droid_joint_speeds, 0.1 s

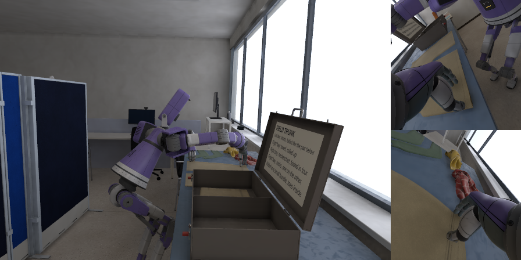R joints -43 145 60 61 124 -40 -23, 707 -203 32, 0 0 -100, 81 58 0, 50, tips 15 14 124, 21 79 126, 4 80 125, -12 80 122. L joints 103 51 -65 106 111 -84 -62, 441 127 31, 0 0 -100, 41 91 0, 50, tips 15 -14 124, 21 -79 125, 4 -80 125, -12 -80 122. Torso joints 283. Base. Camera -756 -1610 543, 58 81 -12, 82 -58 3

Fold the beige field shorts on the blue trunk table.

[-0.03, 0.00, 0.00, 0.01, -0.01, 0.03, 0.00, 0.48, 0.000, 0.000, 0.000, 0.000, 0.000, 0.000, 0.000, 0.000, 0.000, 0.000, 0.000, 0.000, -0.02, 0.01, 0.00, 0.01, -0.02, 0.01, -0.01, 0.47, 0.000, 0.000, 0.000, 0.000, 0.000, 0.000, 0.000, 0.000, 0.000, 0.000, 0.000, 0.000, 0.000, 0.000, 0.000, 0.00]
